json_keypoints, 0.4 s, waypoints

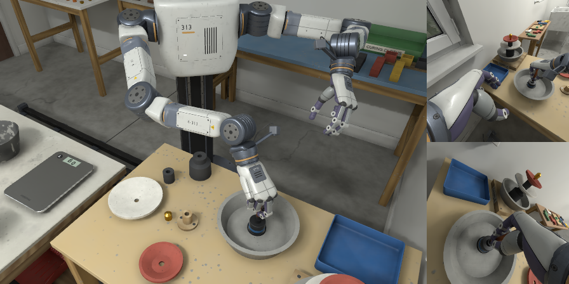R 720 62 95, 3 0 -100, 95 31 3, 0, tips 16 35 124, 23 45 123, 6 55 125, -10 43 56, -22 42 51. L 579 261 244, 9 -49 -87, -98 -18 0, 60, tips 15 -10 124, 23 -84 126, 6 -84 125, -10 -40 66, -21 -38 60. Base. Camera 1250 -162 782, -76 14 -63, 18 98 0
{"right": {"points": [716.3, 62.8, 214.7, 710.1, 59.2, 94.5, 729.2, 65.3, 95.0], "thumb": [16.0, 35.3, 124.1], "index": [23.3, 45.4, 123.5], "middle": [6.4, 55.1, 124.8], "ring": [-10.4, 42.7, 56.1], "little": [-21.9, 42.0, 51.3]}, "left": {"points": [567.9, 319.9, 348.3, 539.6, 254.2, 244.1, 617.9, 268.2, 244.4], "thumb": [15.1, -9.6, 124.4], "index": [23.4, -83.8, 125.6], "middle": [6.0, -84.5, 125.3], "ring": [-9.9, -40.1, 66.5], "little": [-21.5, -38.5, 59.7]}, "base": [0.0, 0.0, 0.000]}

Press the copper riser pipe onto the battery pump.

{"right": {"points": [717.3, 64.0, 212.3, 708.7, 59.1, 92.0, 733.4, 67.0, 92.7], "thumb": [16.1, 31.6, 124.3], "index": [24.0, 49.4, 123.7], "middle": [6.5, 59.3, 124.9], "ring": [-10.2, 42.5, 56.2], "little": [-21.3, 41.1, 52.0]}, "left": {"points": [569.4, 320.2, 347.1, 540.8, 254.5, 242.9, 619.3, 268.4, 243.0], "thumb": [15.3, -9.4, 124.3], "index": [23.4, -84.0, 125.6], "middle": [6.0, -84.6, 125.3], "ring": [-9.9, -40.3, 66.5], "little": [-21.2, -38.4, 59.7]}, "base": [0.0, -0.1, 0.000]}
